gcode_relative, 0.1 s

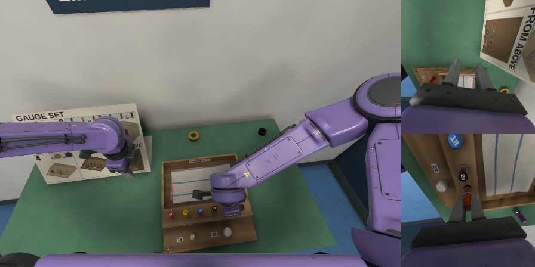R 275 -98 90, 3 -17 -99, 99 14 0, 17. L 380 240 147, 0 0 -100, 100 -4 0, 36. Base. Head 0 54. Camera 123 0 710, 59 0 -81, 0 -100 0

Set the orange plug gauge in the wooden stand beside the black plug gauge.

T1 G91 G1 X-0.1 Y0.3 Z-7.1 A0.0 B0.0 C0.0 S0.2
